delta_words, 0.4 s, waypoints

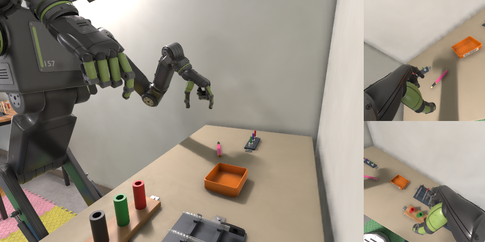R -143 48 404, -1 96 27, 90 13 -42, 49, tips 15 0 124, 15 85 120, 6 44 74, -10 40 67, -22 39 60. L 59 158 764, 0 100 2, -93 0 36, 50, tips 15 -2 124, 16 -90 124, 6 -44 75, -10 -40 66, -21 -39 60. Base. Camera 1087, -1 27 96, 100 4 0

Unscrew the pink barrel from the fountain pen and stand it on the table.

R right 15 up 1 away 19 tipaway 31 tipleft 3 close 13t499511488i500495491m500500500r500501499l500500501 L right 52 down 68 near 26 tipaway 11 ccw 11 tipright 3 close 14t500489486i500510486m500500500r500500500l500500500 B500500500
